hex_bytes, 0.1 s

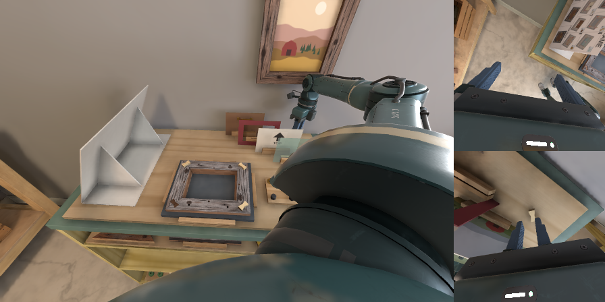R 302 441 612, -5 100 -5, 74 7 67, 24. L -580 106 138, -7 94 33, 98 1 19, 110. Base. Head -45 42. Camera 522, 0 67 74, 100 0 0

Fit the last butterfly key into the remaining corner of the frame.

7F781682E800800800C82800800800800800800000800800800800800
